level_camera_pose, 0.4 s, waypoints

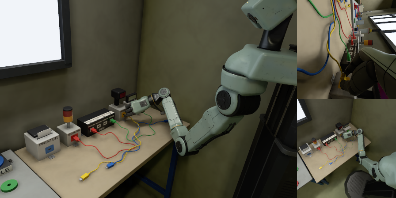R -68 615 1148, -63 65 42, -63 -10 -77, 4, tips 19 39 148, 21 70 150, 8 54 76, -13 51 67. Base. Camera 666, 4 40 92, 99 -10 0
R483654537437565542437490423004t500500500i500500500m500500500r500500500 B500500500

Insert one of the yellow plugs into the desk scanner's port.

R482654538436564541441493420000t502526491i504475489 B500500501
